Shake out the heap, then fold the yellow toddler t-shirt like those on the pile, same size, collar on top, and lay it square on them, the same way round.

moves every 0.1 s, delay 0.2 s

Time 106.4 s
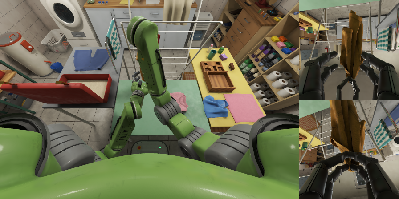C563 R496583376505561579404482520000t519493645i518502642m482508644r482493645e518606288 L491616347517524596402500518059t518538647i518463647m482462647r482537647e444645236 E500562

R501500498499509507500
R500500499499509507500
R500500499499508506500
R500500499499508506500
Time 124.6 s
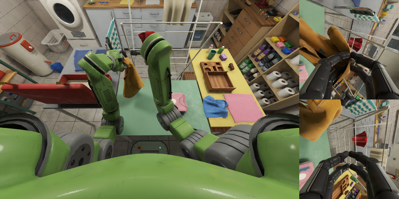C563 R500591362494565576503424565000t519493646i518506646m482508645r482494645e522619284 L462597362514556582479421558000t518509645i518494643m482493644r482507644e451631278 E500562

hold
Rm500498500r500502500
Ri500497499
Rm500498499
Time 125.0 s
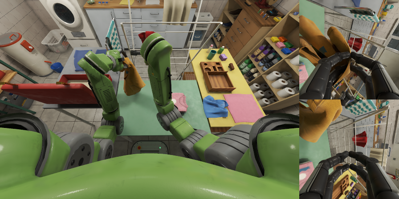C563 R500591362494565576503424565000t519493646i518506646m482508645r482494645e522619284 L462597362514556582479421558000t518509645i518494643m482493644r482507644e451631278 E500562

Rt500503498r500502499
Rm500498499
hold
Rm500497499r500502499
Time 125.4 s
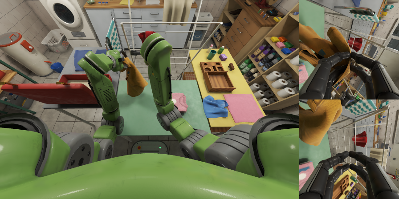C563 R500591362494565576503424565000t519493646i518506646m482508645r482494645e522619284 L462597362514556582479421558000t518509645i518494643m482493644r482507644e451631278 E500562

hold
hold
hold
Rr500503500
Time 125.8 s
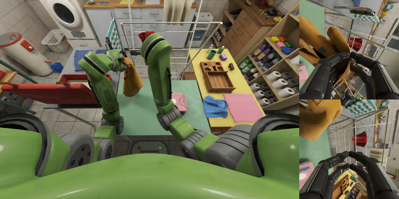C563 R500591362494565576503424565000t519493646i518506646m482508645r482494645e522619284 L462597362514556582479421558000t518509645i518494643m482493644r482507644e451631278 E500562

Rt500502499
Rr500503499
hold
hold
